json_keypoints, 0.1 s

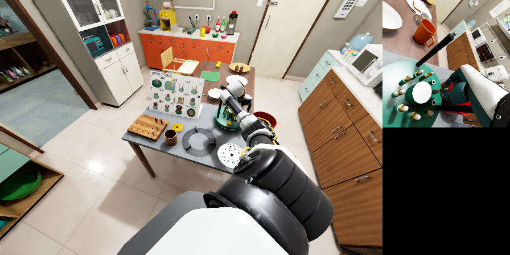R 329 -753 144, -19 -4 -98, 0 -100 4, 0, tips 14 36 124, 16 57 125, 6 44 63, -10 42 56, -22 41 51. Base. Head -41 49. Camera 52 -57 713, 49 -43 -76, -66 -75 0
{"arm": {"points": [351.2, -747.5, 261.5, 328.7, -742.6, 143.3, 328.7, -762.6, 144.2], "thumb": [14.4, 35.9, 124.2], "index": [15.9, 57.3, 125.3], "middle": [6.4, 44.3, 62.8], "ring": [-10.3, 41.9, 56.1], "little": [-21.7, 41.4, 51.5]}, "base": [0.0, 0.0, 0.000], "head": [-0.723, 0.850]}

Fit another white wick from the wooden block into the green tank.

{"arm": {"points": [351.7, -747.6, 237.6, 329.3, -742.6, 119.4, 329.2, -762.6, 120.2], "thumb": [16.8, 46.5, 120.7], "index": [18.0, 47.1, 122.0], "middle": [6.3, 44.3, 62.6], "ring": [-10.0, 41.7, 56.4], "little": [-21.0, 40.5, 52.3]}, "base": [-0.1, -0.1, 0.000]}
